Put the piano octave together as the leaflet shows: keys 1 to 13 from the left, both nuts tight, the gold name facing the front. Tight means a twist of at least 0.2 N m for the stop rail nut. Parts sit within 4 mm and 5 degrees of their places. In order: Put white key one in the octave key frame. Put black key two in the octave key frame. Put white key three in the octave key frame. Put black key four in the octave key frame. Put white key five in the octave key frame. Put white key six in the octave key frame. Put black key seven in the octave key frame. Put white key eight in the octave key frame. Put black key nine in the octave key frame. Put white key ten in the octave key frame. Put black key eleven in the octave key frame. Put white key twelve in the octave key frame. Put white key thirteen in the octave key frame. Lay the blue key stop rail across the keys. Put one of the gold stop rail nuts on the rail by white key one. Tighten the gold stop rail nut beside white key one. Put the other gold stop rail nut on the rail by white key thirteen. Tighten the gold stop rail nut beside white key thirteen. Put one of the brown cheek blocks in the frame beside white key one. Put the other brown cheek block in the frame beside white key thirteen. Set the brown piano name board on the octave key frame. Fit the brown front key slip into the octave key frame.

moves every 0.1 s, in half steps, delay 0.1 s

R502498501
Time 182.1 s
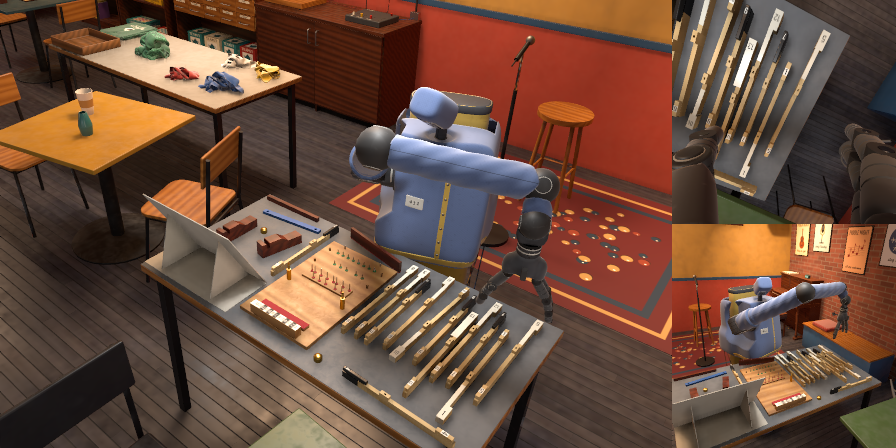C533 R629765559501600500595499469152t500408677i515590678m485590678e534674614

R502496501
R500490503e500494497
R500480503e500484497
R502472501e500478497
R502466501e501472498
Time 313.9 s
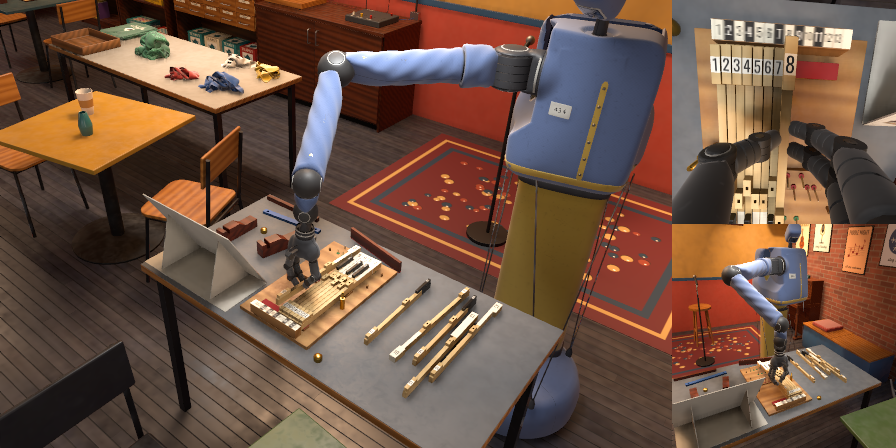C533 R481802628496600498423498564006t500485676i515514678m485514678e508656719

R504506501
R504506501
R502506501
R503506500
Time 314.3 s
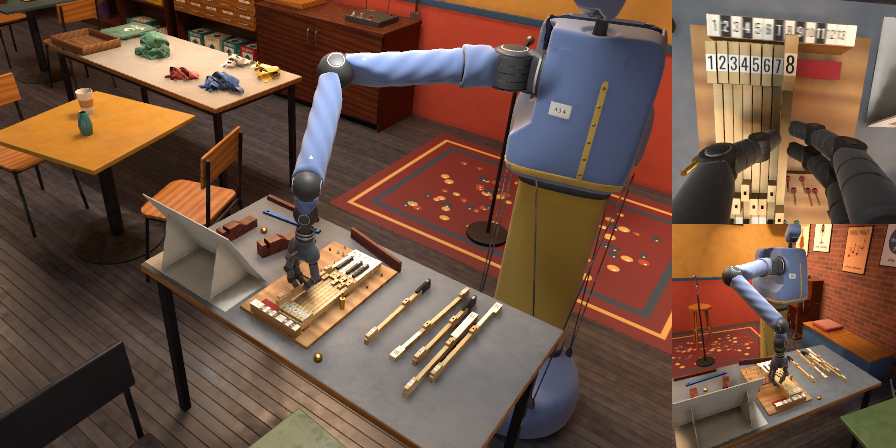C533 R481804628496600498423498564006t500485676i515514677m485514678e508657718

R503506500
R503506500
hold
hold
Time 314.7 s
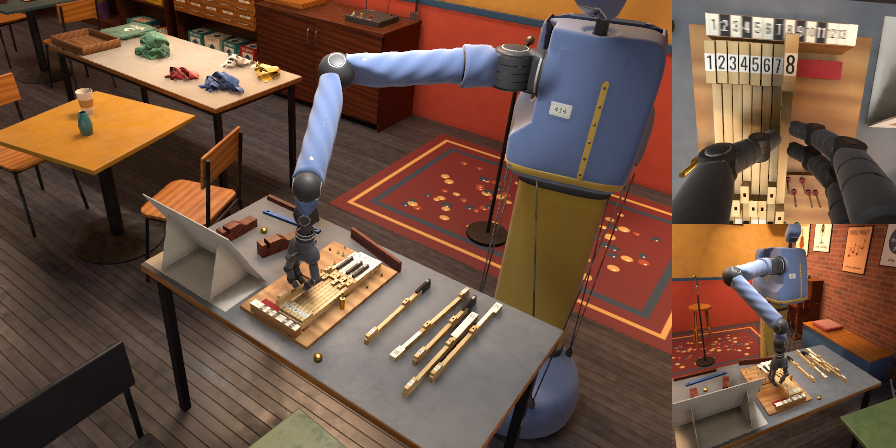C533 R481804628495600498423498564006t500486676i515514677m485514678e508658718

Rt500511496i500491497m500490496
Rt500500501i500499500m500499500
Rt500498500i500501500m500501500
Rt500498500i500502500m500502500
Rt500497499i500503500m500504500
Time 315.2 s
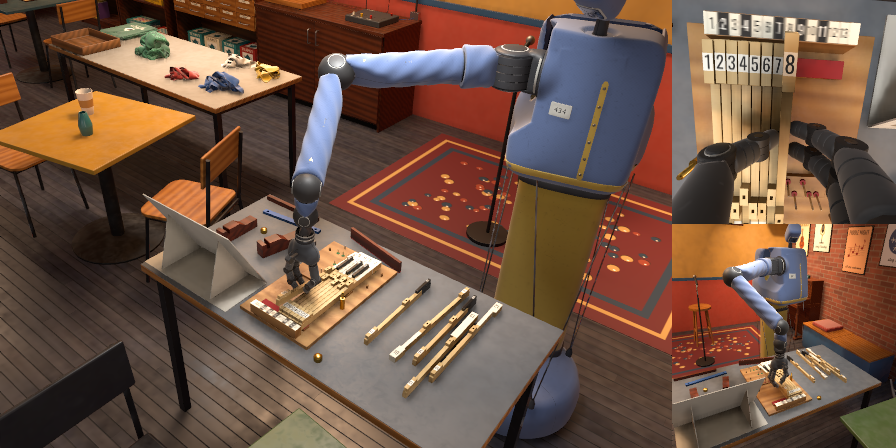C533 R481806628496600498423498564010t500483677i515516678m485516678e508658717

Ri500503500
Rm500503500
Rt500498500i500502500
hold
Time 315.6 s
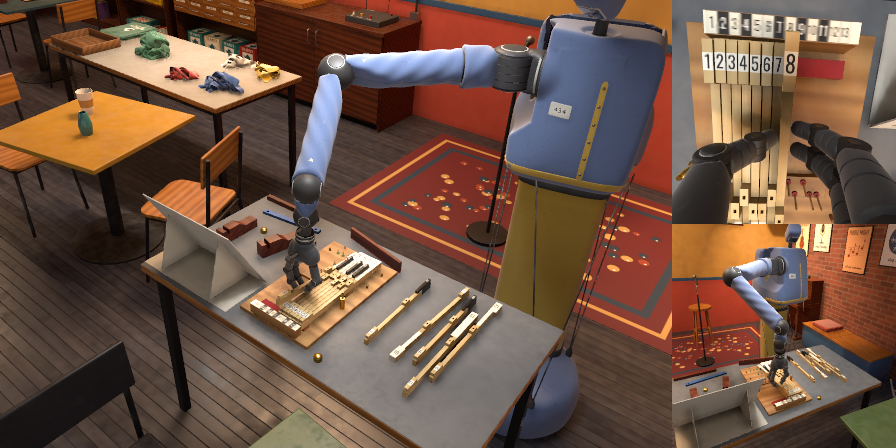C533 R481806628496600498423498564016t500480676i515519678m485519678e508658717

Rm500501500
Rt500499500i500501500
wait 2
R500496503t500499501
R499496504
R498496506
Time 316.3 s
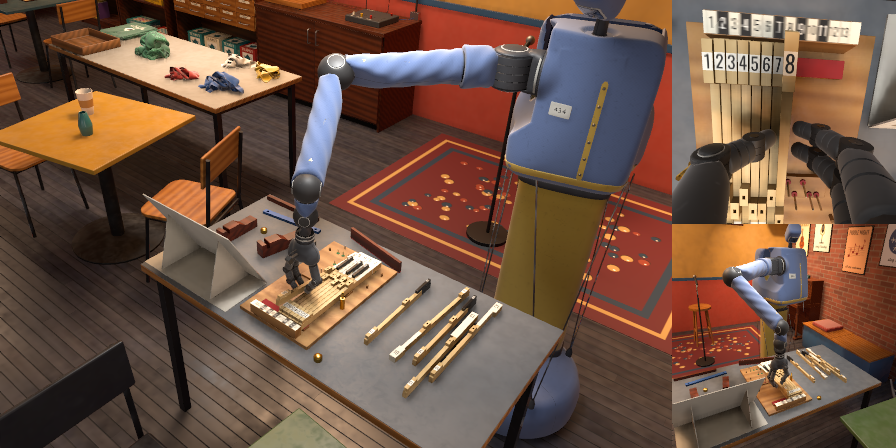C533 R480806628496600498423498564019t500478676i515520678m485520678e508658717

R499496504
R500496503
hold
R506494500
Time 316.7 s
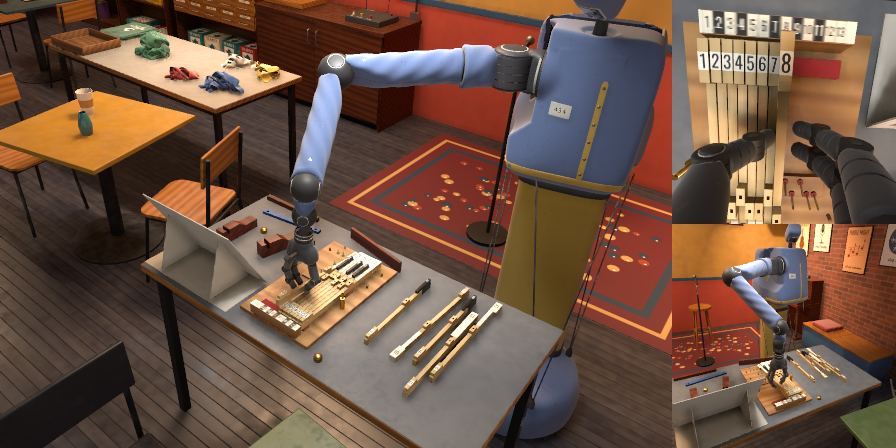C533 R480806629496600498423498564020t500478677i515520678m485520678e508658718

R508492497
R508486497
R504480498
R503476500
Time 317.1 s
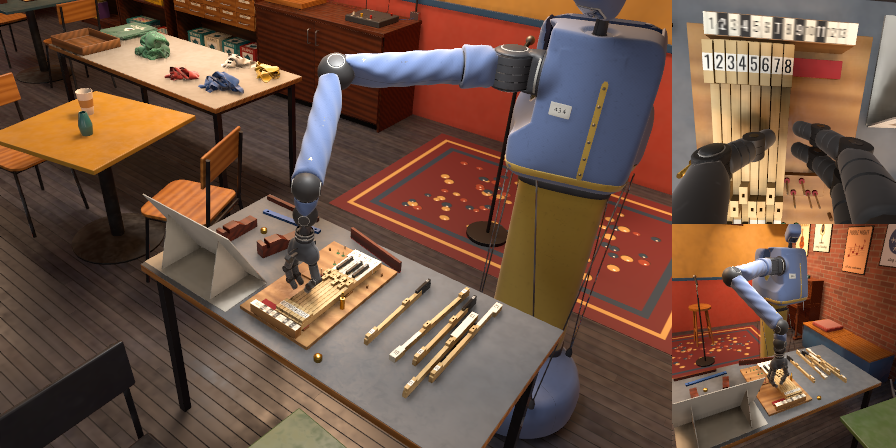C533 R481804628496600498423498564020t500478677i515520678m485520678e508658718

R504476501
hold
R502494501
R502496501
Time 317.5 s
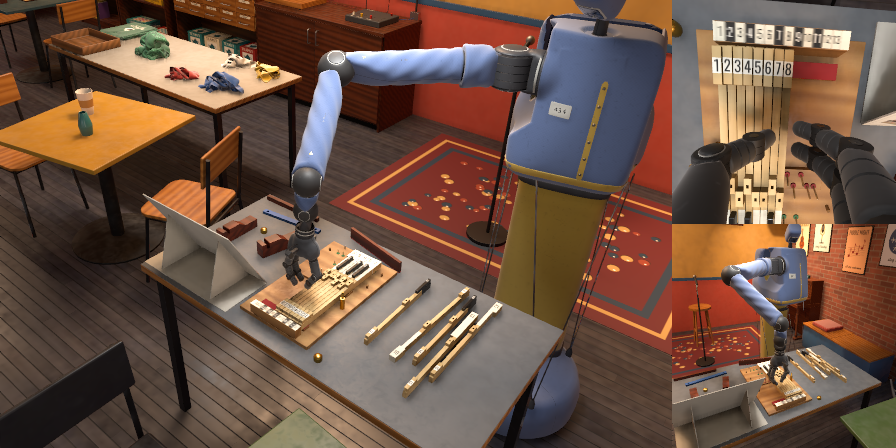C533 R481801628496600498423498564020t500478677i515520678m485520678e508656719

hold
hold
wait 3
R503482500t500503499i500499500m500498500
R506466500t500506498i500497499m500496499
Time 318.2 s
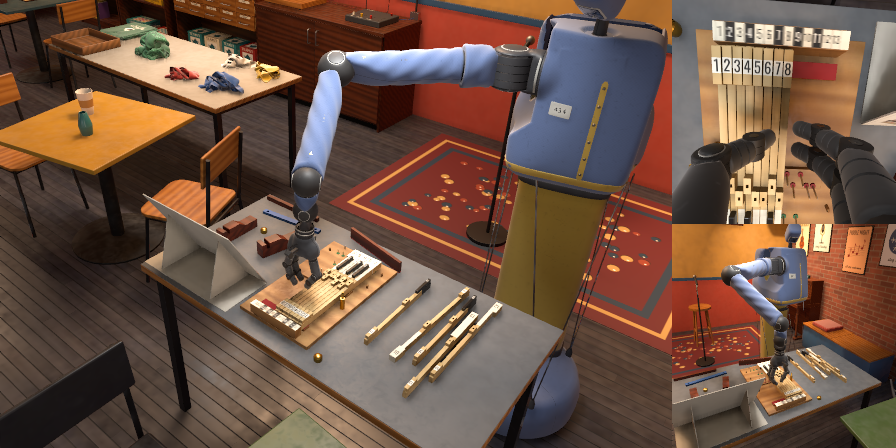C533 R481801628496600498423498564020t500478677i515520678m485520678e508656719

R517450496t500503499i500499500m500498500
R532444488t500499500
R560464473t500498501m500501500
R586490458501500498500
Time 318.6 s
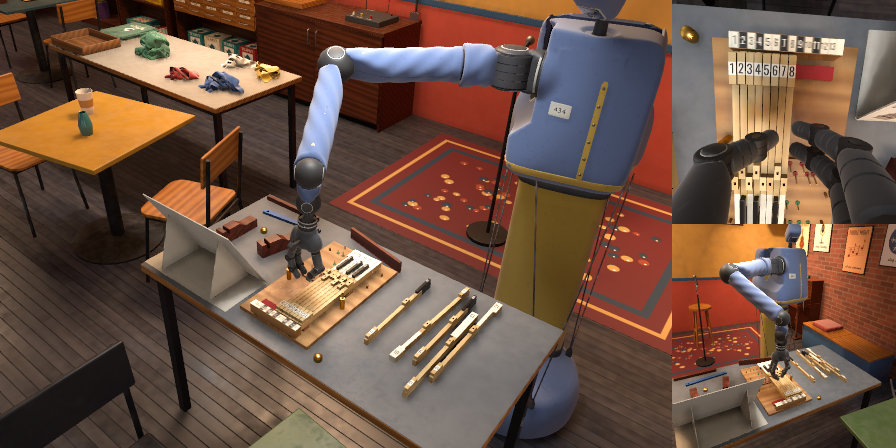C533 R484792627496600498423498564015t500481676i515519678m485518678e508653722

R600508452
R608512448501500498500
R613514449
R611514451501500498500e507496422
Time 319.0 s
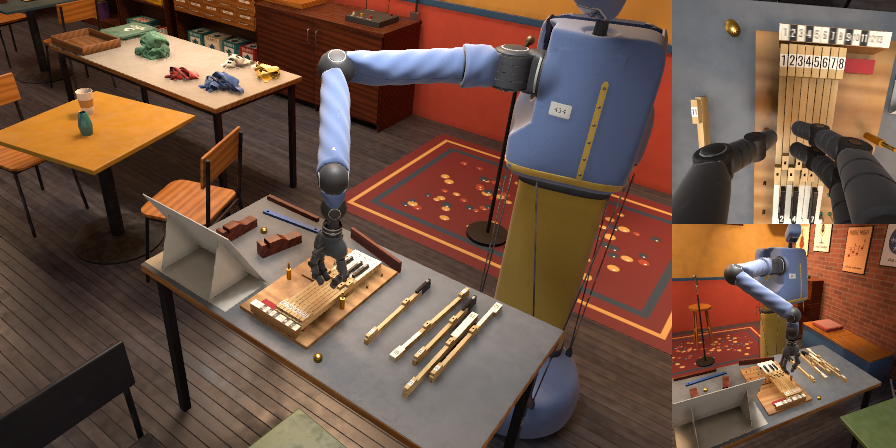C533 R505792616496600499423498564017t500480677i515519678m485519678e508655713

R610512450
R611512448500500497500
R611514451
R611512451500500497500e518520421
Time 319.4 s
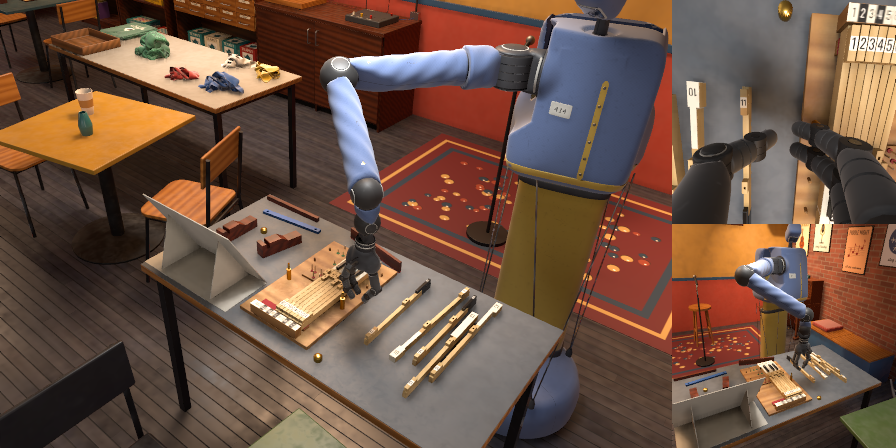C533 R529796604497600499423498564017t500480677i515519678m485519678e510655696

R610514450e522516416
R613514449e527522414
R613514449501500498500e531524413
R610512450e534526415
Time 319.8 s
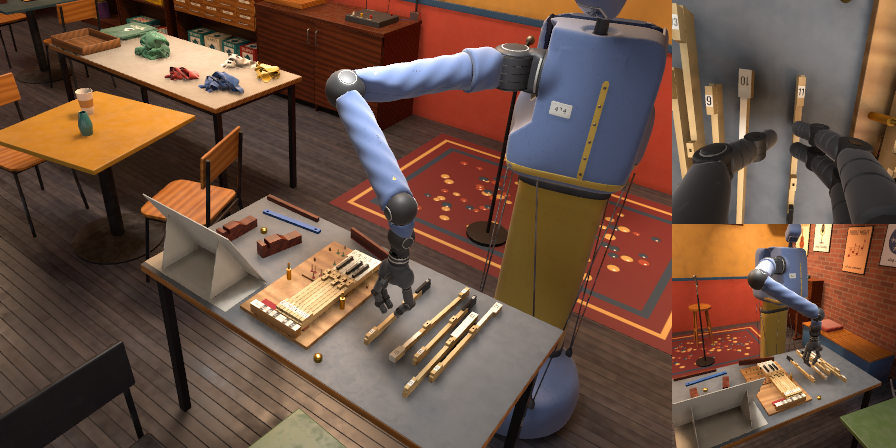C533 R553800593498600500423498564017t500480677i515519678m485519678e515659677

R603510452500500497500e537522418
R591512460
R565506471
R541502483
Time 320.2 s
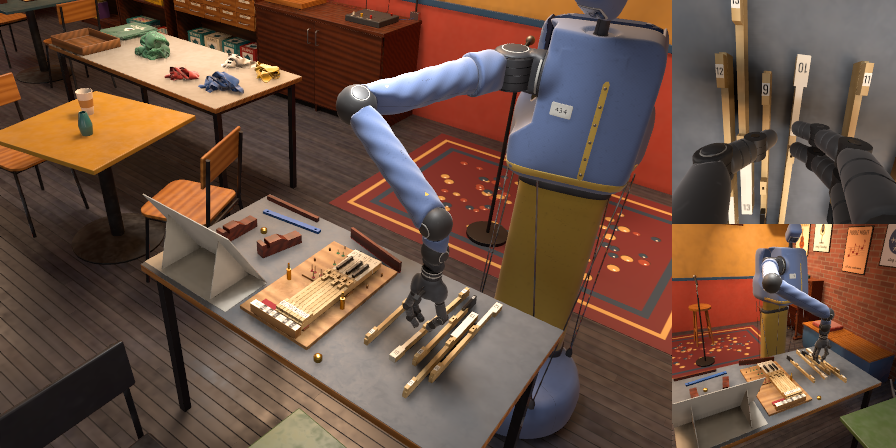C533 R573803583499600501423499564017t500480677i515519678m485519678e523663658

R518500494
R506498500
hold
hold
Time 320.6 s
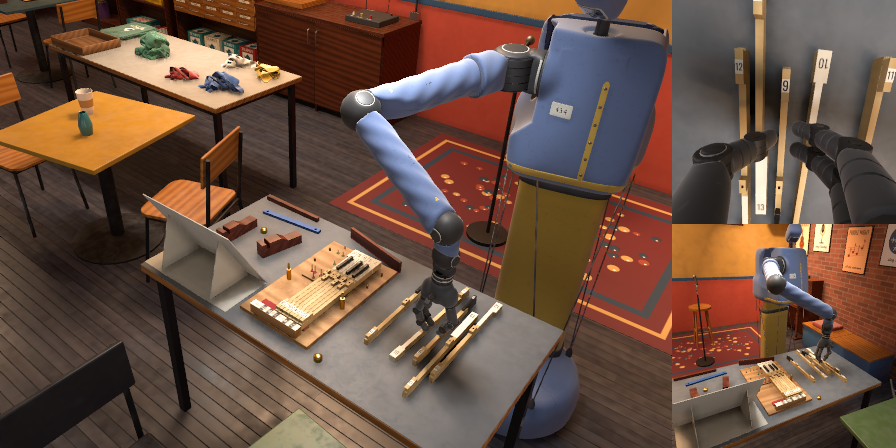C533 R580804579499600500423499564017t500480677i515519678m485519678e525665655

hold
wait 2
R504506501
R504516501
R504524501
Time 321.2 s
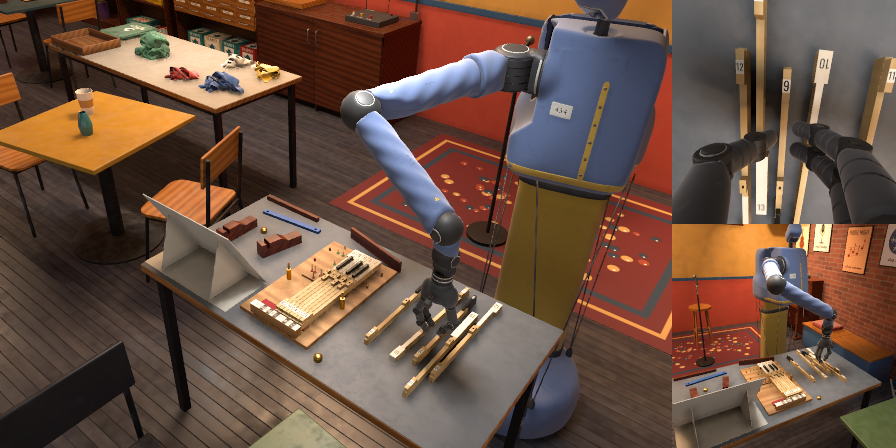C533 R581805579499600500423500564017t500480677i515519678m485519678e525665654

R503526500
R503528500500500500500
R502526501
R502524501
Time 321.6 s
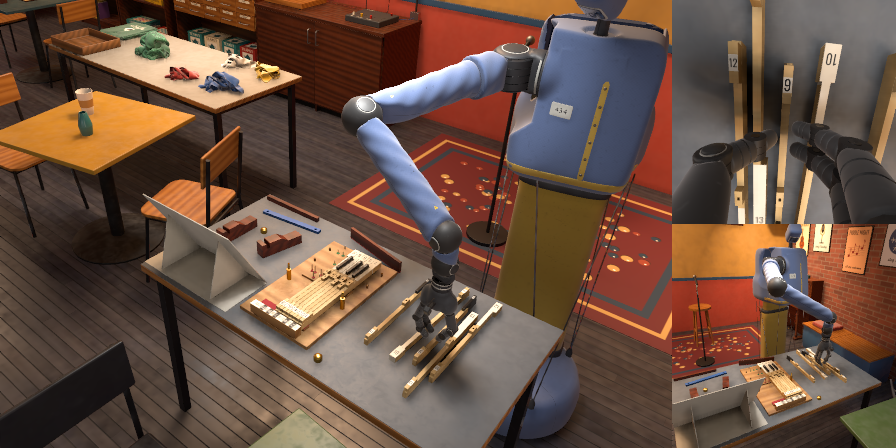C533 R581811579500600501423499564017t500480677i515519678m485519678e526669653

R503522500
R503522500
R502516501
R503506503
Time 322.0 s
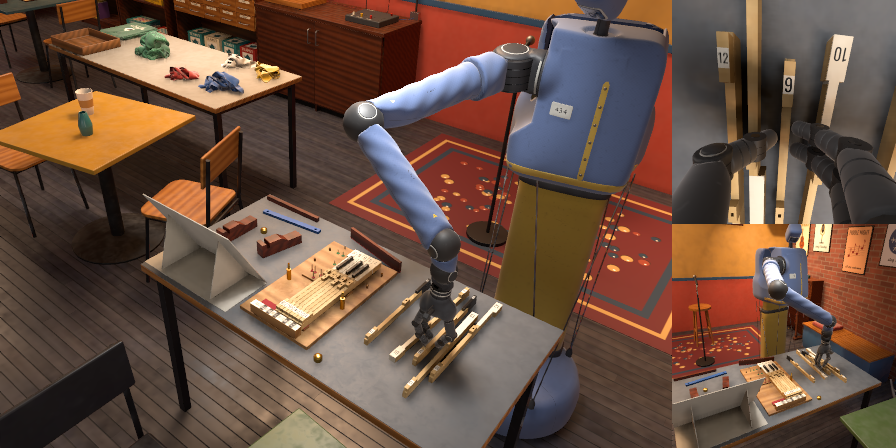C533 R581817579500600501423499564017t500480677i515519678m485519678e527673652

hold
hold
Rt500504500i500497500m500497500
Rt500505500i500496500m500496500
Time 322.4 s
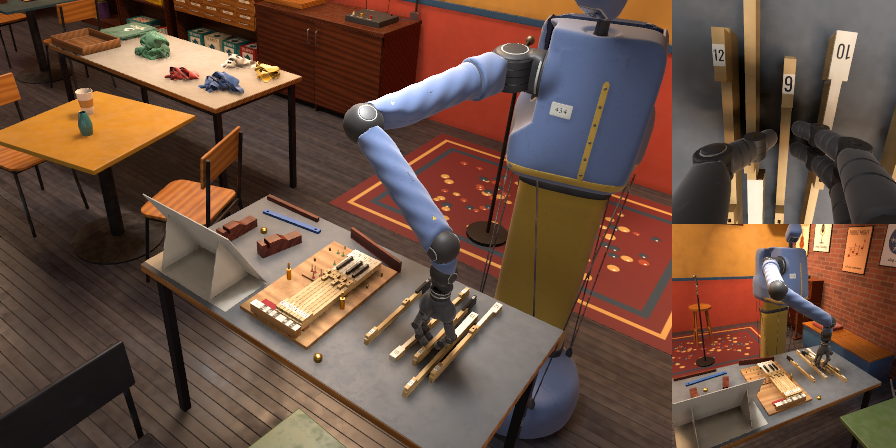C533 R581818579500600500423499564017t500480677i515519678m485519678e527674652

Rt500505500i500496500m500496500
Rt500505500i500496500m500496500
R502498501t500504498i500497499m500497499
Rt500513494i500491496m500490496
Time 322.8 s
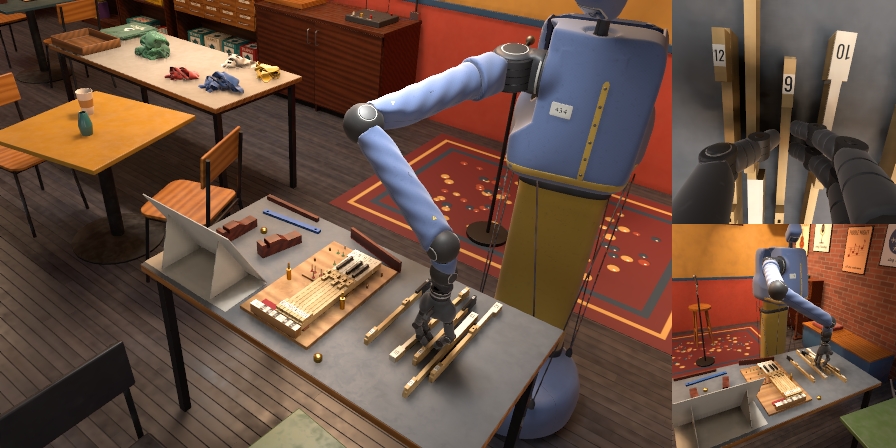C533 R581818579500600500423499564009t500484677i515516678m485516678e527674653

Rt500521489i500484493m500484493
R503498500t500522488i500483492m500483492
Rt500522489i500482493m500482493
hold
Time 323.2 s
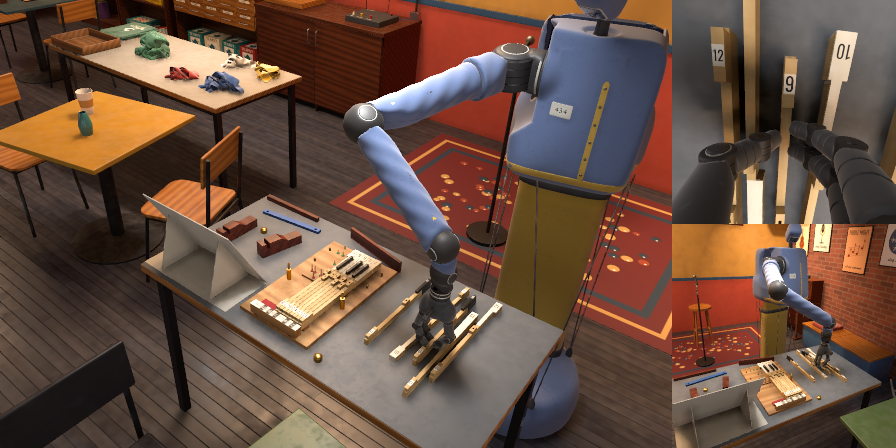C533 R581818579500600500423499564006t500486676i515515677m485515677e527674653

hold
R502482501m500482492
R502464501e496478502
R503440500
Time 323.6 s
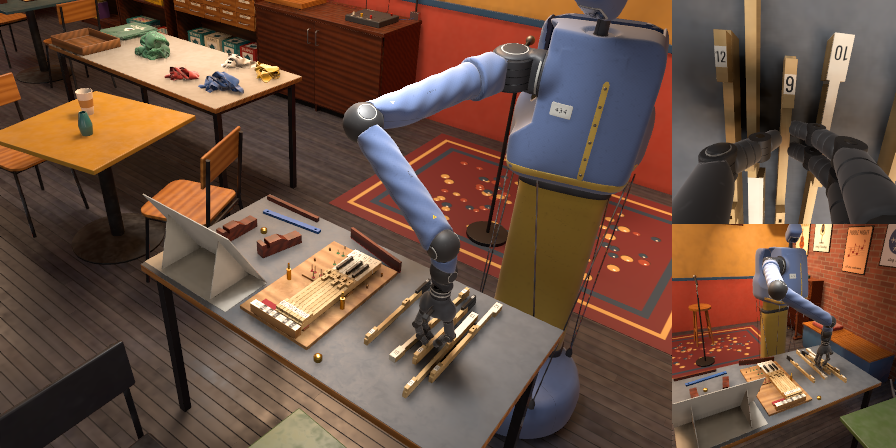C533 R580816579500600500423499564006t500486676i515515678m485515678e527673653

R503424500
R503434500
R502458501
R502478501
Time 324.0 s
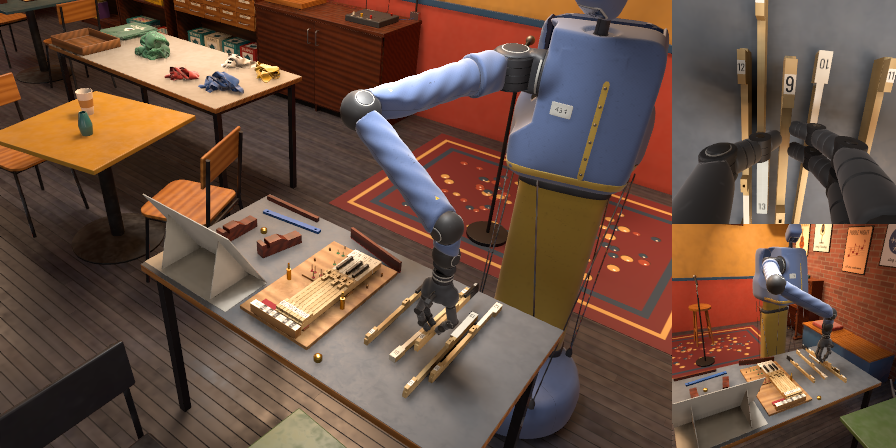C533 R581802579499600500423500564006t500486676i515515678m485515678e525665655

hold
hold
R504498501
hold
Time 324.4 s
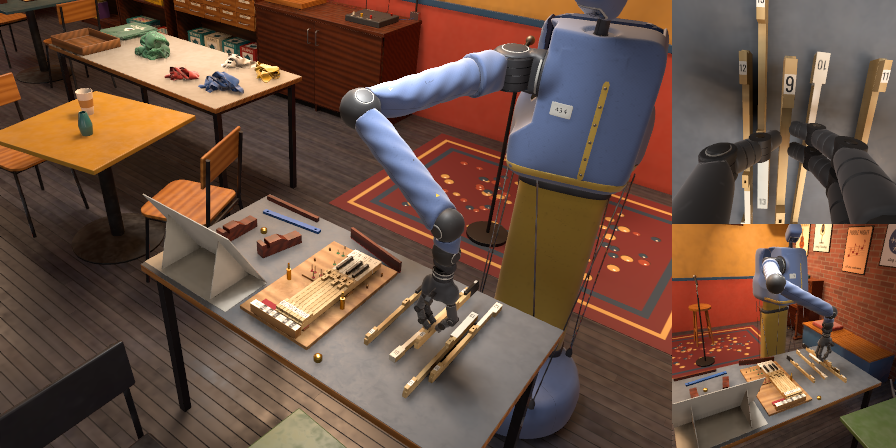C533 R581801579500600500423500564006t500486676i515515678m485515678e525663655

hold
R489494506
R470492513
R442488527
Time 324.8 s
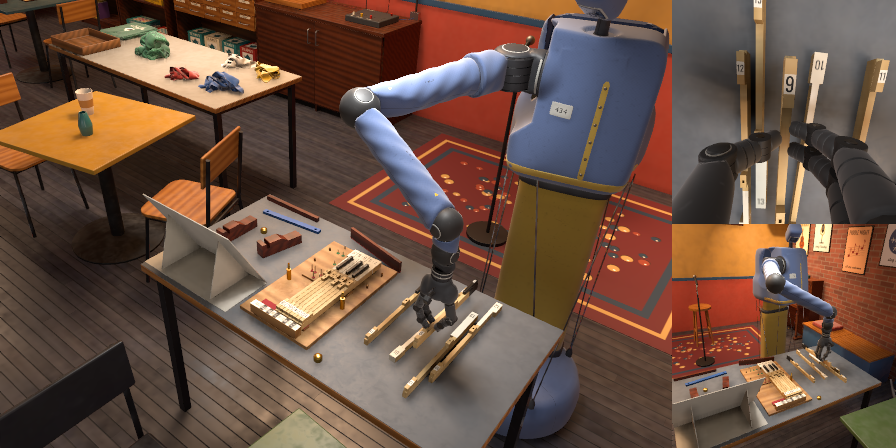C533 R579801580499600500423499564006t500486676i515515678m485515678e524663656

R416484539500500503500e469484563
R401482547e466478576
R394480549500500503500e467480580
R390480550e469480584
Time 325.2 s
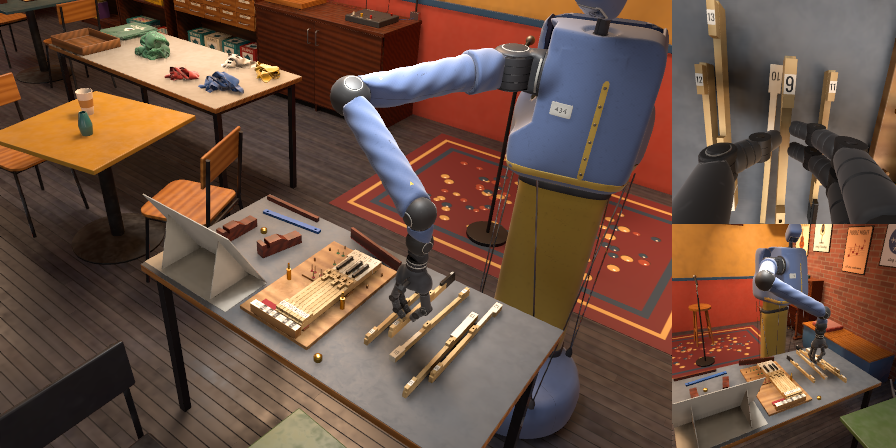C533 R562798587498600500423499564006t500486676i515515678m485515678e518659669

R389480549500500503500e473486583
R391480549499500504500e477488578
R389480549e481486576
R390480550500500503500e485488575
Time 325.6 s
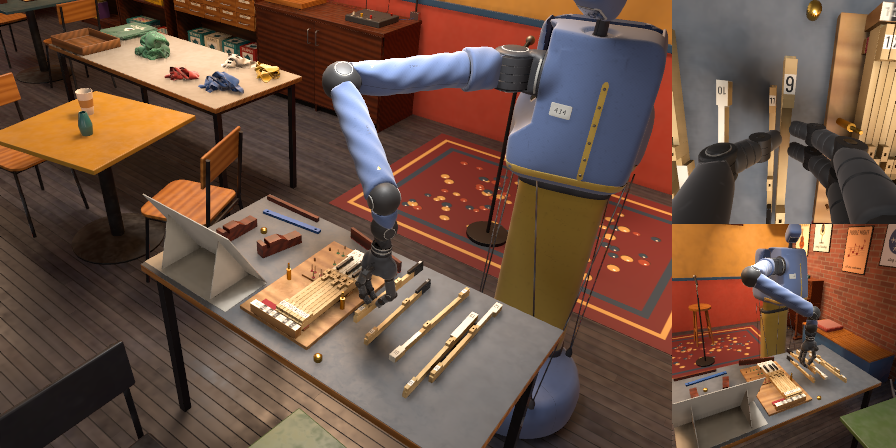C533 R534794600496600499423498564006t500486676i515515678m485515678e512655688

R390480550502500504500e486490565
R390480550502500504500e491494559
R390478548499500504500e493492560
R390480550499500504500e495496554
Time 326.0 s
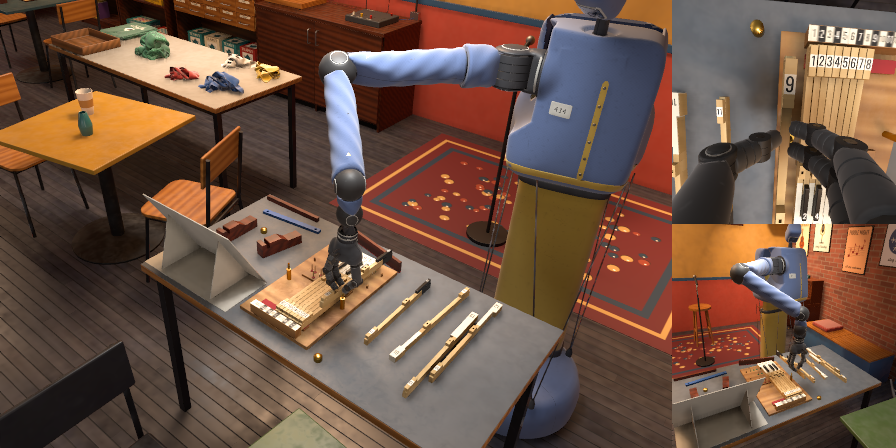C533 R512791610495600500423496564006t500486676i515515678m485515678e509652705

R390480550e496496547
R394482549502500504500t500521490i500482492
R402488542500500506500
R425512535
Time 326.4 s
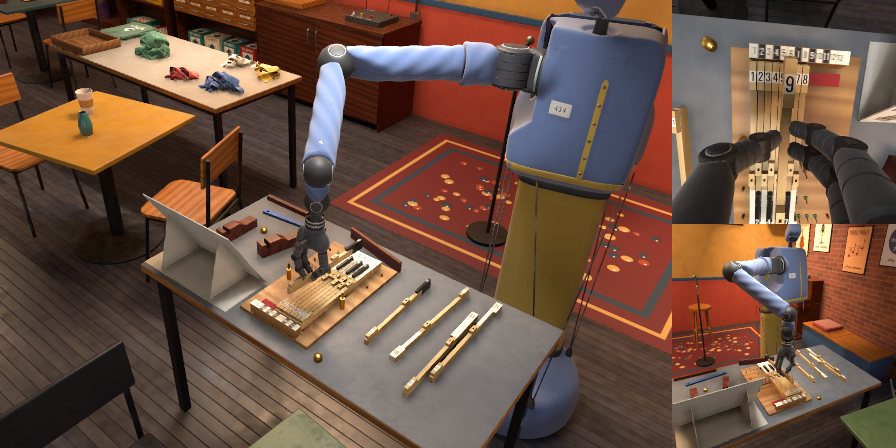C533 R487788621493600499423495564006t500486676i515515678m485515678e508651716

R452532522
R478540510
R495532503
R504516501
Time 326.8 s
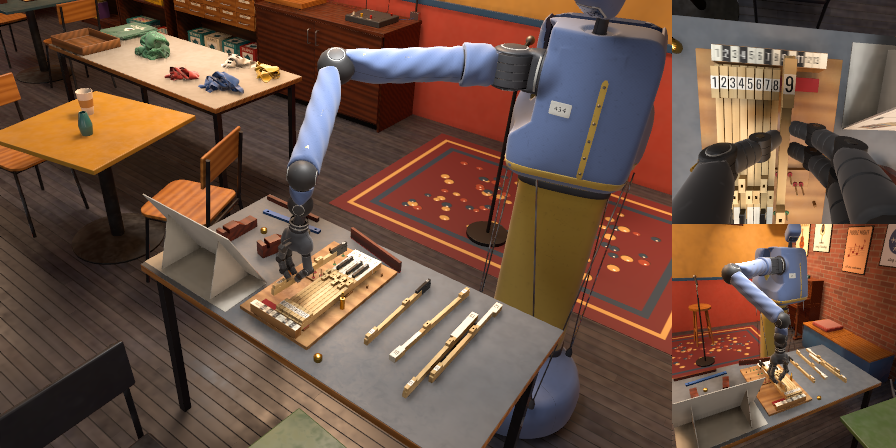C533 R474795626492600499423494564006t500486676i515515677m485515678e508654718

hold
hold
hold
hold
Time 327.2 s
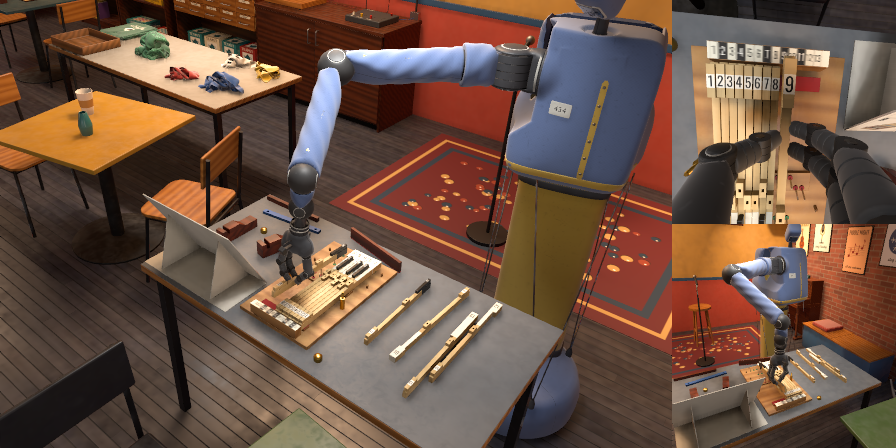C533 R475796627491600499423494564006t500486676i515515677m485515678e508655718

hold
hold
R504496498
hold
R503496500
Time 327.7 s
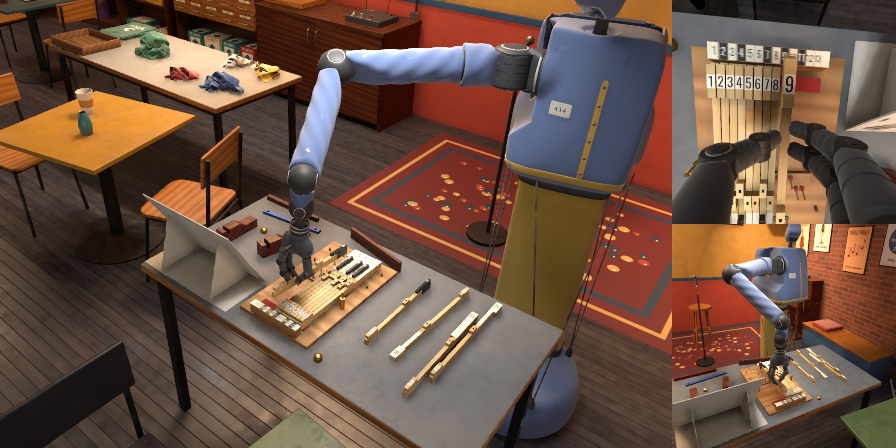C533 R475796626491600499423494564006t500486676i515515677m485515678e508655717

hold
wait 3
Rt500520491m500481491
hold
hold
